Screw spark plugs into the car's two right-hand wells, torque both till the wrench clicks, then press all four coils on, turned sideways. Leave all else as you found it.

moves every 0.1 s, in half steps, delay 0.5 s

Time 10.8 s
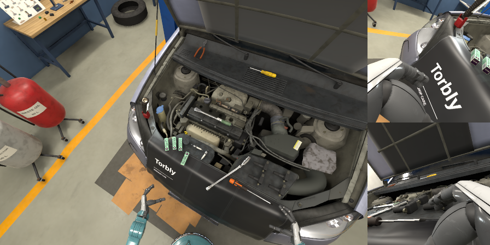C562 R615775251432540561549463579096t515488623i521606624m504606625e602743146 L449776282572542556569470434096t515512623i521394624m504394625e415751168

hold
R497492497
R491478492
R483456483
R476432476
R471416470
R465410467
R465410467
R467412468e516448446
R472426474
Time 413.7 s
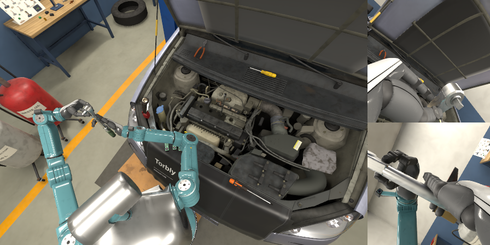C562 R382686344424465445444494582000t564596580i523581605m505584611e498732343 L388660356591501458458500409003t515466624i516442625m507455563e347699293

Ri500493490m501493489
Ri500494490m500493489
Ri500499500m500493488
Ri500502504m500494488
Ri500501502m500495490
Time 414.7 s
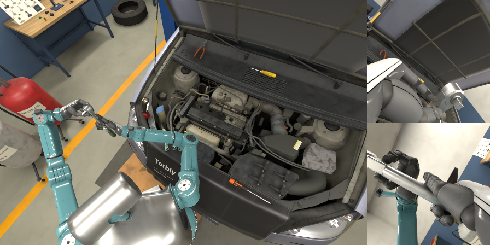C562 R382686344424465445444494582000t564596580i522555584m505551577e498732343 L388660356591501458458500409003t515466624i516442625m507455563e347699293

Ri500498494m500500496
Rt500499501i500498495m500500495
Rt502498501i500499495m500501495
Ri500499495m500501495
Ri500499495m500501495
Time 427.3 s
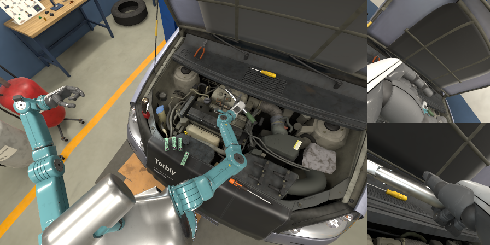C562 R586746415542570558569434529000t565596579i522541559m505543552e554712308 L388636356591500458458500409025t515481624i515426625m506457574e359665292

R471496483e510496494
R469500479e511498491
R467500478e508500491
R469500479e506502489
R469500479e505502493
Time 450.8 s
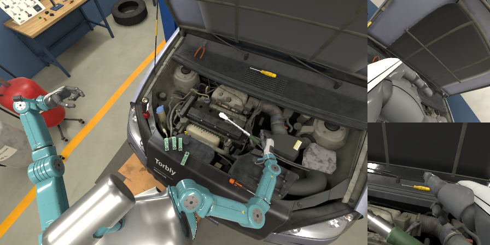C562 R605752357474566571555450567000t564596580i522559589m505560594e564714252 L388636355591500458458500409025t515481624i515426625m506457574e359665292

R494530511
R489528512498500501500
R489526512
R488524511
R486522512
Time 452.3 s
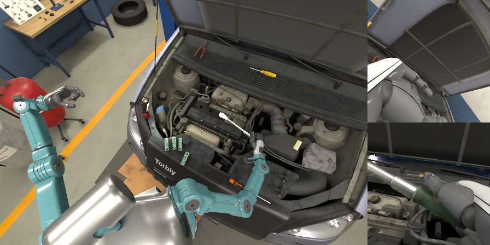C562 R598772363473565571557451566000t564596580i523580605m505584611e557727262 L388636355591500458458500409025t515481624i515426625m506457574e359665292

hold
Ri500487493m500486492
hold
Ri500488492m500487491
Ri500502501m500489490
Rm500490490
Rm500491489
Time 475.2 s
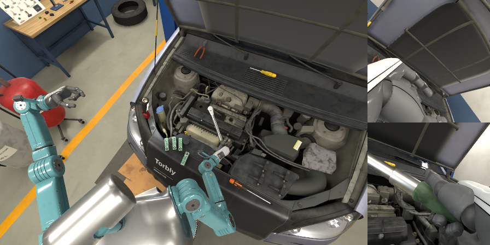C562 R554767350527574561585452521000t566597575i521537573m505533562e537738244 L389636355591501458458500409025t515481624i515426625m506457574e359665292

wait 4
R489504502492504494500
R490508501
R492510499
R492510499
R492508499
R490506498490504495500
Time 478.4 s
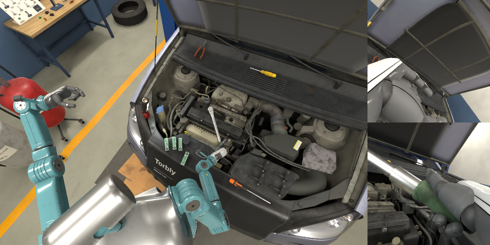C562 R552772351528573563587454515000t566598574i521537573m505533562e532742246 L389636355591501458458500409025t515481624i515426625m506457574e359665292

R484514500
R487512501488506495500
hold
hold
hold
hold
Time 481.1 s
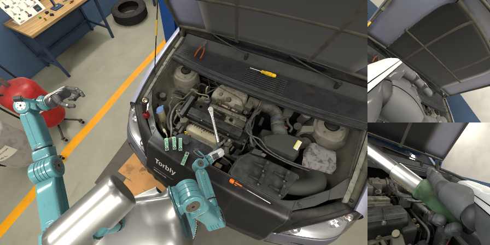C562 R549775350532574559589455508000t566599572i522537573m505533564e528744249 L389636355591501458458500409025t515481624i515426625m506457574e359665292

hold
hold
hold
R484514500485506495500
R480516502485508495500
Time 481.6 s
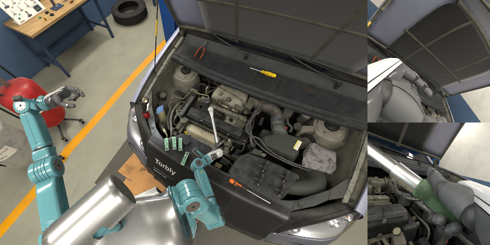C562 R548776350533574559590456505000t566600572i522537573m505533564e527745250 L389636355591501458458500409025t515481624i515426625m506457574e359665292

R479518500485510498500e487512519
R480516502e494508521
Re495508518
R487514501483506493500
hold
hold
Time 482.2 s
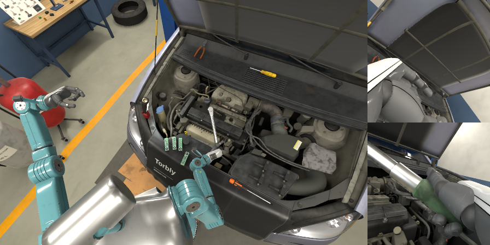C562 R547777351534573559590456503000t566600572i522537573m505533564e526746251 L389636355591501458458500409025t515481624i515426625m506457574e359665292

hold
hold
R486514502483506496500
R481514503483508496500
R477516504486510496500
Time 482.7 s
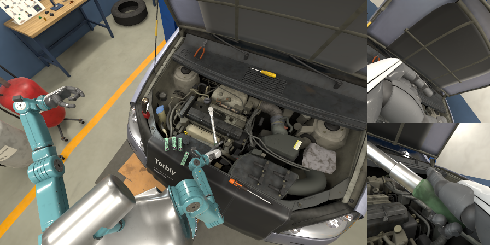C562 R546777351534573559590457502000t566600572i522537573m505533564e526746252 L389636355591501458458500409025t515481624i515426625m506457574e359665292

R477516504
hold
R486512502482506495500
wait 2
R494508502482502495500
R504504502481498493500
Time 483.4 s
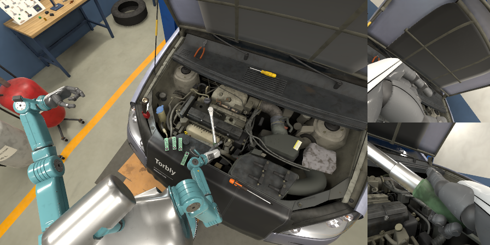C562 R544778351535573559591458499000t566600572i522537573m505533564e524747253 L389636355591501458458500409025t515481624i515426625m506457574e359665292

R518498503478492490500
R528490502477488489500e544482493
R538484504478484487500e557474490
R543480507478482487500e560468490
R546478510478480490500e562462491
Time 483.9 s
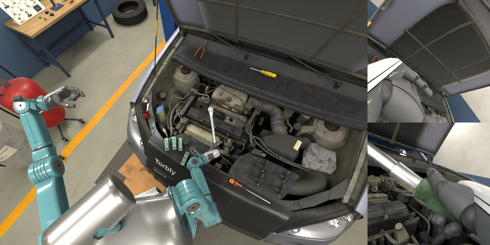C562 R544778351535573559591458499000t566600572i522537574m505533564e524747253 L389636355591501458458500409025t515481624i515426625m506457574e359665292

R547478512476480491500e564458494
R547478514476480491500e565454499
R547478517476480491500e564452503
R544478520475478490500e563448508
R543478521475478490500e563442511
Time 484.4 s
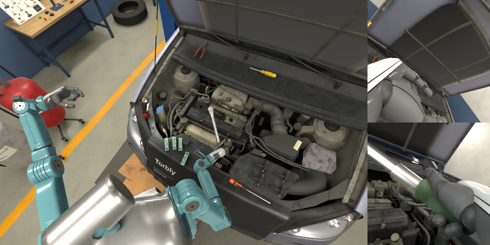C562 R552773351532574560587452513000t566599572i522537573m505533563e536741249 L388636355591500458458500409025t515481624i515426625m506457574e358665292

R542476524478480490500e561440515
R542476527478480490500e561436521
R539476530477480489500e559434525
R538476531477480489500e555434529
R535476533477480489500e545444530
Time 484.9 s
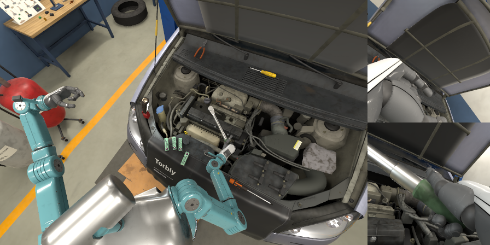C562 R564767353525577559579448534000t566599572i522537574m505532563e550729247 L388636355591501458458500409025t515481624i515426625m506457574e359665292

R530478535477482489500e535454528
R521482530481486490500e528462523
R511488522482490492500e524468521
R503496516e520474520
Re518476521
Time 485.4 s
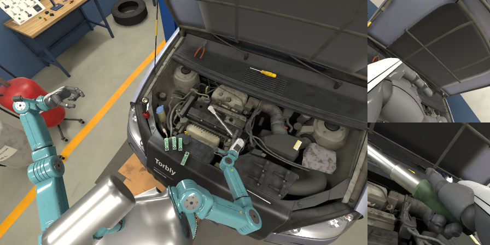C562 R575760358519580557567447552000t566599573i522537574m505532563e561716249 L388636355591501458458500409025t515481624i515426625m506457574e359665292

Re516478518
Re516478518
Re516480518
Re516478518
Re516478518
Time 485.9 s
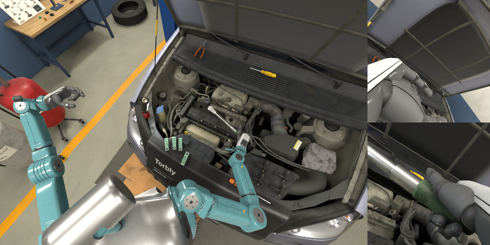C562 R581756362515582555559448562000t566599573i521537574m505532563e564712250 L388636355591501458458500409025t515481624i515426625m506457574e359665292

Re516478518
Re514480517
R495504507e512486514
R494504502488504492500e508492509
R496506501e504498505
R497506500488504495500e503498503
R497504500e507492505
Re512486508
Re514484509
Re514484509
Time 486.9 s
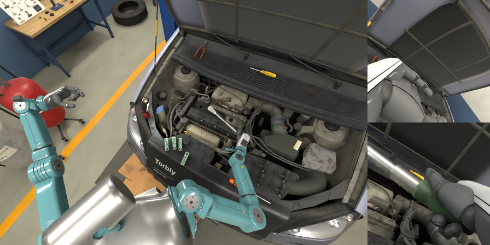C562 R581756362515582555559448562000t566599573i521537574m505532563e563713250 L388636355591501458458500409025t515481624i515426625m506457574e359665292

Re513484512
Re513484512
Re513484512
Re511484509
R498506501e512486511
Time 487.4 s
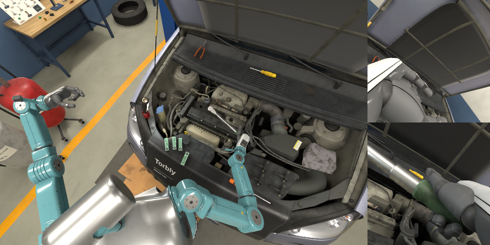C562 R581756362515583555559449562000t566599573i521537574m505533564e562715249 L388636355591501458458500409025t515481624i515426625m506457574e359665292

R495510497490506495500e505494503
R491514492490508495500e500502500
R488514489492510497500e496506498
R488514489492510497500e496506495
R489512491e501500502
Re505496503
Re505492503
Re505492503
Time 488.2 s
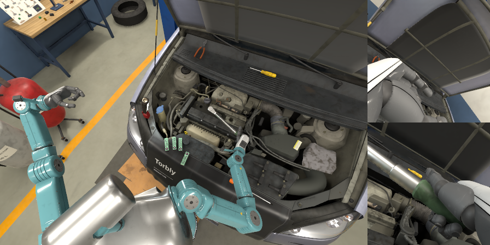C562 R580758361515582555561448560000t566599573i521537574m505533564e561717248 L388636355591501458458500409025t515481624i515426625m506457574e359665292

R495504497491504492500e507494505
Re505492503
Re505494503
R491508492492506494500e499502498
R485514489492510494500e492512497
R483518486493512495500e486518496
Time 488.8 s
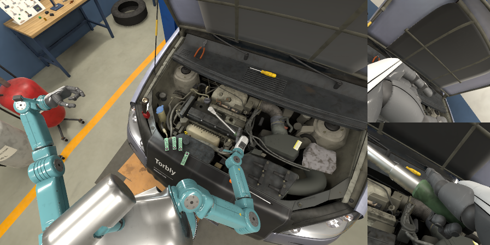C562 R579759360515582555563449558000t566599573i521537574m505533564e559718247 L389636355591501458458500409025t515481624i515426625m506457574e359665292

R481518487495510494500e486518496
R484514490e490512498
R488508492491506492500e499504498
Re501502502
Re500502500
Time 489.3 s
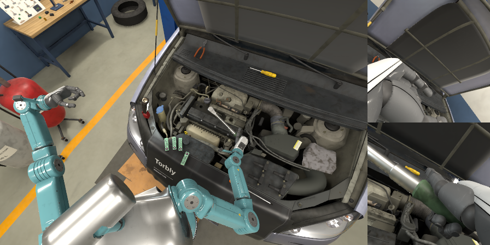C562 R579760359516582555565449556000t566599573i521537574m505533564e558720247 L389636355591501458458500409025t515481624i515426625m506457574e359665292

Re498502501
Re498500501
R489506494e498504501
R486512491492508491500e492512499
R482518489493510492500e483520496
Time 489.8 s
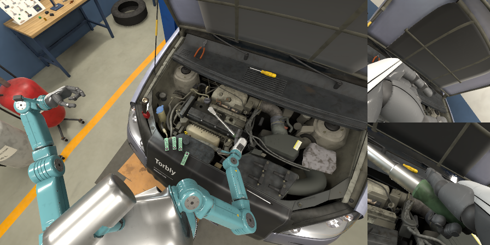C562 R577761358516581556568450554000t566599573i521537575m505533565e556722246 L389636356591501458458500409025t515481624i515426625m506457574e359665292

R478520487493512492500e478526496
R478522487493512492500e480524499
Re487516501
R488512492491508489500e493510501
Re493508501
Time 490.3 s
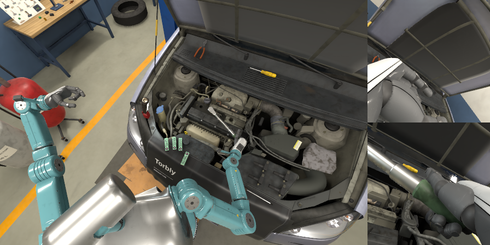C562 R577762358516581556568450553000t566599573i521537575m505533565e555723246 L389636356591501458458500409025t515481624i515426625m506457574e359665292

Re496506501
Re496506501
Re496506501
R489508494e493508501
R485512492491508489500e486516499
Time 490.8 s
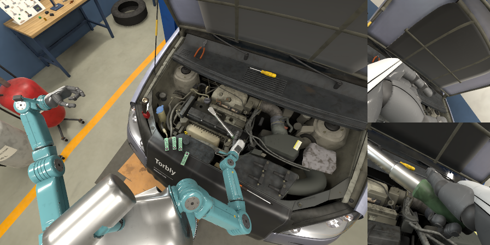C562 R575764357517580557571450549000t566599572i521537575m505533565e552726245 L389636356591501458458500409025t515481624i515426625m506457574e359665292

R479518489492512491500e477524498
R477522489492514491500e475526498
R477522489492512491500e473526500
R482518492492510491500e480520499
Re489512502
Re493508501
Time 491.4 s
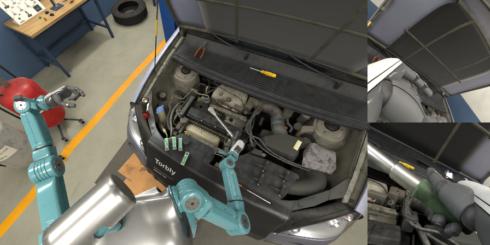C562 R574765357517580558572450548000t566599572i521537574m505534565e551727245 L389636355591501458458500409025t515481624i515426625m506457574e359665292

Re494508502
Re494508502
Re493508501
R488508492e491510502
R484514490489510488500e484516500
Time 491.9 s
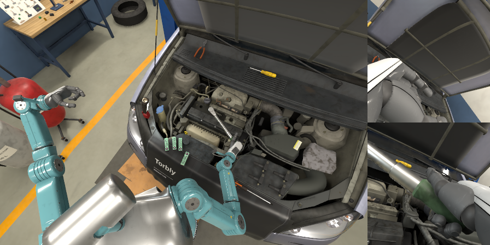C562 R572767356517579559575451544000t566599572i521537574m505534565e547731244 L389636355591501458458500409025t515481624i515426625m506457574e359665292

R478520490492512488500e476524503
R475522490494512490500e469528501
R475522490492512491500e467528502
R479518492e476520503
R493514498488508489500e490510506
Re498504507
Re500504506
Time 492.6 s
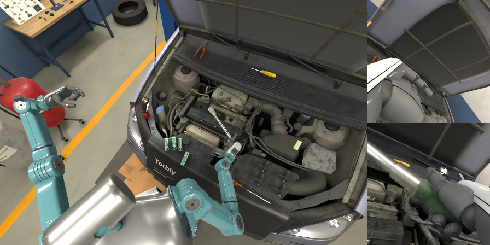C562 R571768355518578559577451541000t566600572i521537574m505534565e545732244 L389636355591501458458500409025t515481624i515426625m506457574e359665292

Re501504504
Re501504504
R495512497e500504506
R490514495486508491500e491510505
R483518493489510491500e483516505
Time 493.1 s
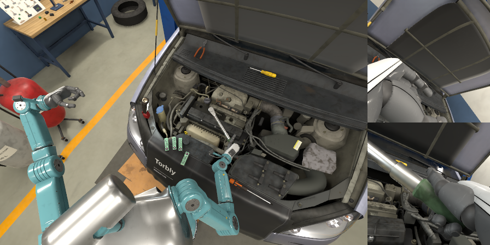C562 R569770355520577560578450538000t566600572i522537574m505533564e541735244 L389636355591501458458500409025t515481624i515426625m506457574e359665292

R478520493491512492500e478518506
R478520493489512494500e477518504
R482516495e483514505
Re491508505
R497512500e500504506
Re501502504
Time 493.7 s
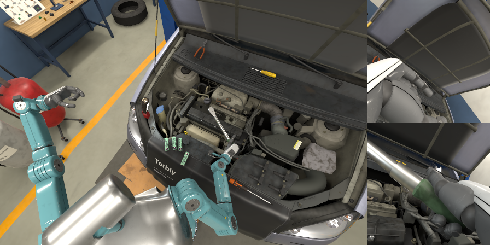C562 R568770354521577561579450536000t566600572i522537574m505533564e539736244 L388636355591501458458500409025t515481624i515426625m506457574e359665292

Re501502504
Re502502506
R496510498e502502506
R495504494481506490500e504502505
R492496491478508490500e508500503
